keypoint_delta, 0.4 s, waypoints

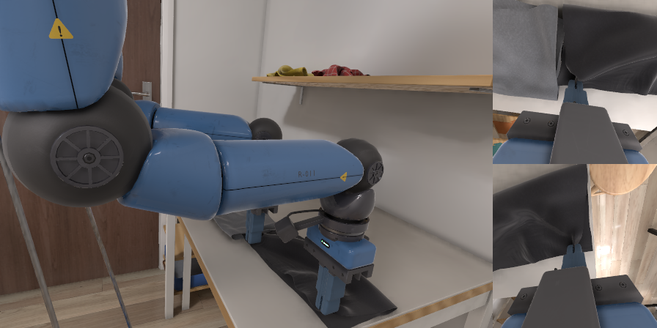R 154 312 380, 1 100 0, 42 0 -91, 2. L 42 312 573, 0 100 0, 43 0 -91, 3. Base. Camera 336, 2 25 97, 100 -8 0

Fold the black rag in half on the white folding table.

R497502497489500520509500476 L495501500505501488495501512 B500500500
